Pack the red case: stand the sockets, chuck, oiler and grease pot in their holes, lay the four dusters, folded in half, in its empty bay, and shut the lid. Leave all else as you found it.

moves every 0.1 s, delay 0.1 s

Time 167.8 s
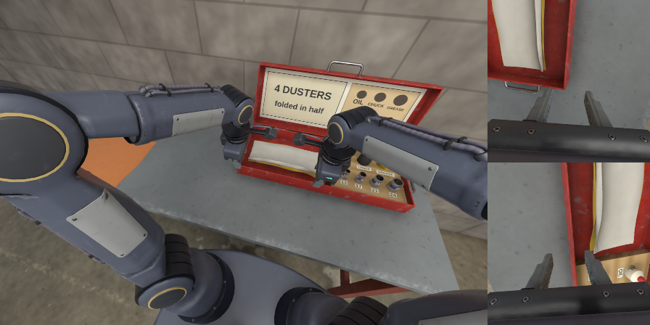C552 R555619330504599514527485595048e574532252 L497619346504599514473514405048e446532284

R497499497498500501503 L497499496497500501503
R500500499
hold
hold
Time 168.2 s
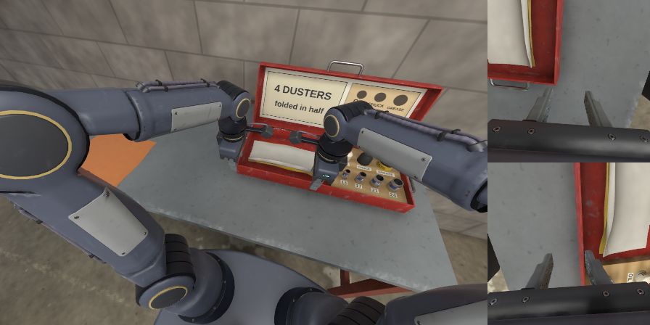C552 R553619328502600507527493596048e573532254 L495619344503600507473507404048e446532284

hold
hold
hold
B500502500
B500508500
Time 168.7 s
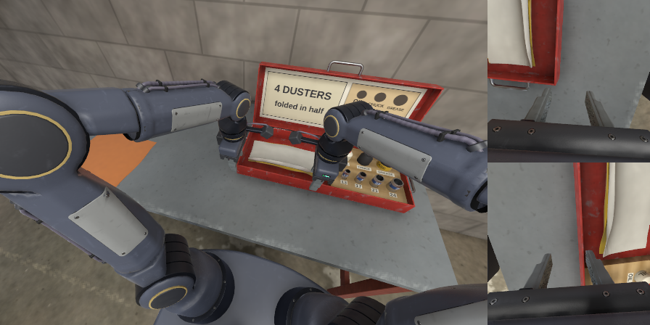C552 R553619328502600507527492596051e573532254 L495619344502600507473507404051e446532284

B500518500
B500528501
L497500500 B500536501
B501543501
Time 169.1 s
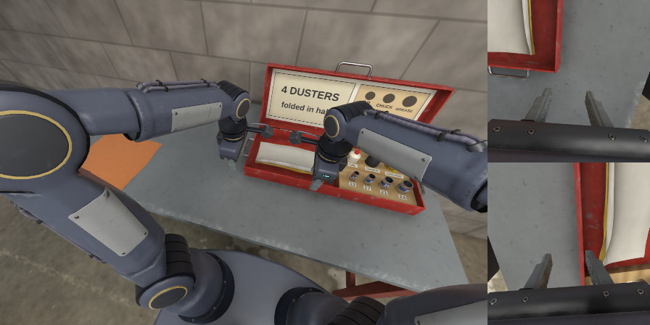C552 R552619328502600507527492596051e574532253 L495619344502600507473507404051e448532284

B501551501
B500557501
B500562501
B500565501
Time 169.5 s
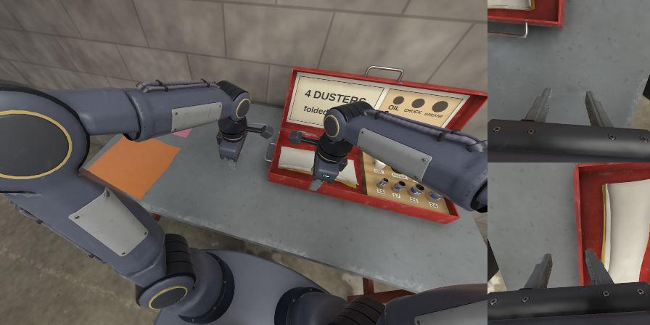C552 R553619328502600507527492596051e576532253 L495619344502600507473507404051e450532283

B500568502
B501569502
B501568501
B500567501
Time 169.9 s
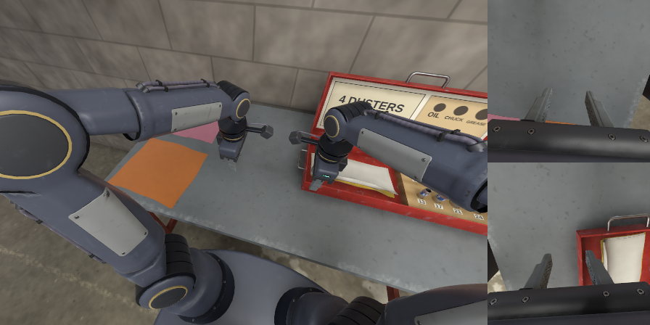C552 R553619328502600507527492596051e577532252 L495619344503600507473507404051e450532283

B500565502
B500560502
B501555501
L501499499 B501549501
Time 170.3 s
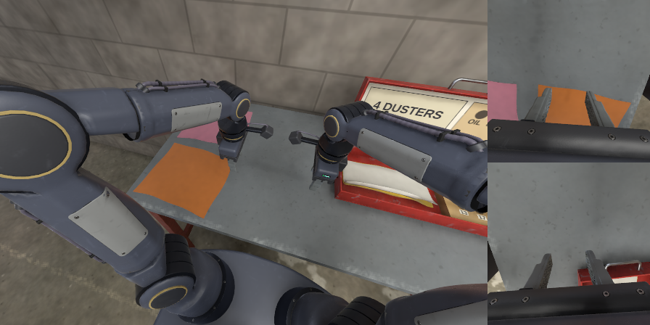C552 R553619328502600507527492596051e576532253 L495619344503600507473507404051e450532283

B500541501
B500533500
B500525500
B500515501
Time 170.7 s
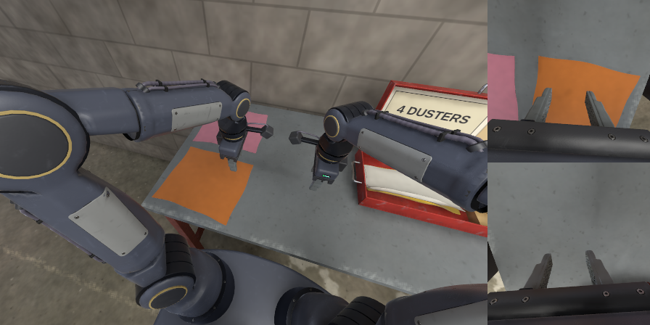C552 R553619328502600507527492596051e575532253 L495619344503600507473507404051e448532284

hold
hold
hold
hold
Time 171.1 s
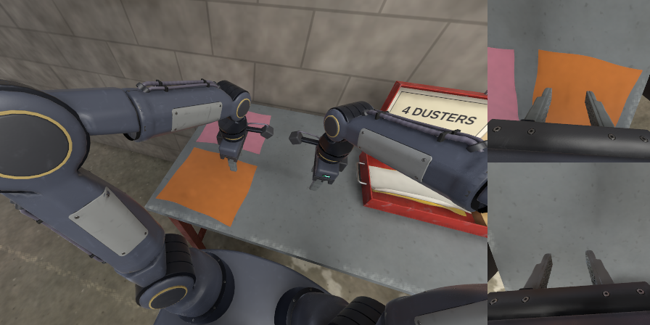C552 R553619328502600507527492596051e573532254 L495619344502600507473507404051e446532284

hold
hold
hold
R481500501499501500500 L481500503
R462501504 L463501506499501501500
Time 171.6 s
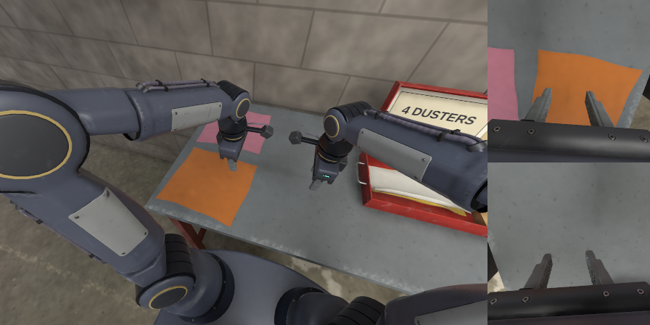C552 R553619328502600507527492596051e573532254 L495619344502600507473507404051e446532284

R455503505498501500500 L456503507498502501500
R458504504498502501500 L459504507
R461505504 L462505507499501501500
R464506503499501501500 L464506507499502501500
